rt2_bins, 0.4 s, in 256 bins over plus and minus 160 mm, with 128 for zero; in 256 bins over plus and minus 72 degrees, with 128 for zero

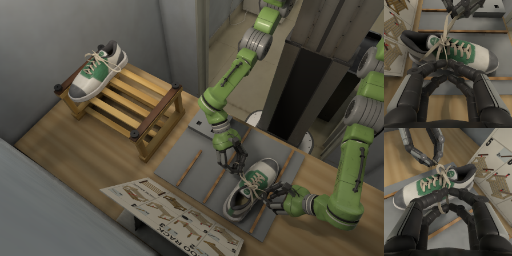R 530 -41 120, 39 64 -67, 88 -47 7, 0, tips 18 -5 144, 18 8 143, -18 7 145, -18 -5 142. L 547 95 99, -1 -66 -75, -100 2 0, 0, tips 19 5 144, 18 -10 144, -18 -8 147, -18 8 146. Base. Camera 880 50 1024, -39 -30 -87, -55 84 -4

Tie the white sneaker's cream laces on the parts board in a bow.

0 128 122 128 128 128 128 255 128 128 128 128 128 128 128 128 128 128 128 128 130 130 130 123 128 128 255 128 128 128 128 128 128 128 128 128 128 128 128 128 128 128
